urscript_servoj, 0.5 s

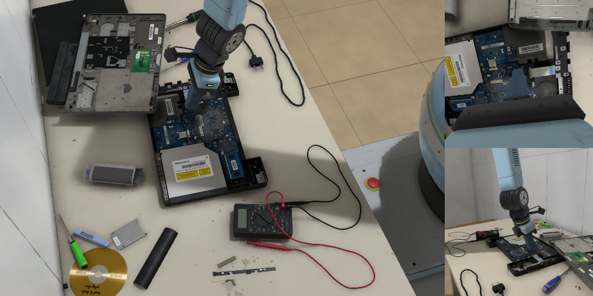R joints 30 69 -2 103 121 16 32, 734 -301 50, 35 4 -94, -4 -100 -5, 0. Camera 883 465 994, -16 -54 -83, -96 29 0
servoj([0.5307, 1.1967, -0.0329, 1.8037, 2.1193, 0.2841, 0.5553])
rq_move(255)

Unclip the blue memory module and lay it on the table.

servoj([0.4330, 1.1619, -0.1015, 1.8936, 2.2388, 0.3624, 0.5106])
rq_move(152)
